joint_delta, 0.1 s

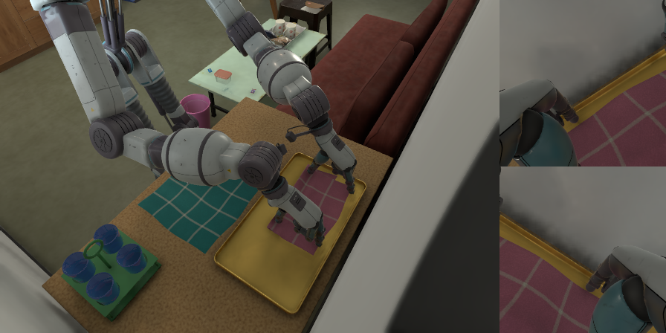R joints 41 21 -8 82 15 -68 13, 809 -346 32, -1 0 -100, 99 -13 -1, 70, tips 21 -3 154, 21 120 155, 9 54 93. L joints 59 -1 -47 64 7 -66 38, 833 -143 33, 0 0 -100, -99 13 0, 79, tips 21 10 153, 21 -125 154, 9 -54 93. Torso joints 525. Base. Camera 898 -771 811, -31 56 -77, 89 46 -2

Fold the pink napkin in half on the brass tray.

R498499499494498508500499t500501500i500500500m500499499 L498499500493498508501500t500500500i500500500m500500499 B500500500
